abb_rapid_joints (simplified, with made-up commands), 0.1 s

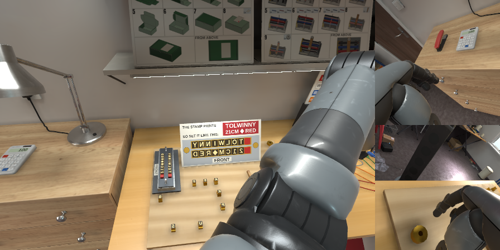R joints 18 117 -127 79 11 76 -16, -11 -624 928, 0 1 -100, 12 99 1, 44, tips 17 5 124, 27 87 125, 6 44 75, -13 40 66. L joints 42 56 -21 124 51 -99 50, 569 208 1182, 0 0 -100, -100 0 0, 96, tips 17 13 122, 29 -106 123, 6 -107 125, -18 -107 121. Torso joints 725. Base. Head -51 38. Camera 105 -67 1493, 50 -62 -61, -78 -63 0
T_ROB_R: MoveAbsJ [17.5,116.6,-127.2,79.1,10.8,76.4,-16.2], v10, fine, tool0;
T_ROB_R: g_MoveTo 43.8;
T_ROB_R: Set_thumb [16.8,5.1,123.8];
T_ROB_R: Set_index [27.2,87.0,125.3];
T_ROB_R: Set_middle [5.6,43.9,74.9];
T_ROB_R: Set_ring [-13.1,40.4,66.3];
T_ROB_L: MoveAbsJ [42.3,56.0,-20.6,123.6,50.9,-99.1,50.2], v10, fine, tool0;
T_ROB_L: g_MoveTo 96.0;
T_ROB_L: Set_thumb [16.9,12.6,122.0];
T_ROB_L: Set_index [29.1,-106.0,123.5];
T_ROB_L: Set_middle [5.6,-106.9,124.6];
T_ROB_L: Set_ring [-18.0,-107.0,121.0];
Set_torso [725.2];
Set_base [0.0,0.0,0.0];
Set_head [-50.9,37.6];

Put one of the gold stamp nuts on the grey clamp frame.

T_ROB_R: MoveAbsJ [17.4,116.3,-127.4,79.1,11.2,76.1,-16.5], v20, fine, tool0;
T_ROB_R: g_MoveTo 43.4;
T_ROB_R: Set_thumb [16.8,6.1,123.8];
T_ROB_R: Set_index [27.2,86.0,125.3];
T_ROB_R: Set_middle [5.6,43.4,74.6];
T_ROB_R: Set_ring [-13.3,40.4,66.4];
T_ROB_L: MoveAbsJ [42.4,56.0,-20.6,123.6,50.8,-99.1,50.2], v10, fine, tool0;
Set_head [-50.7,37.6];
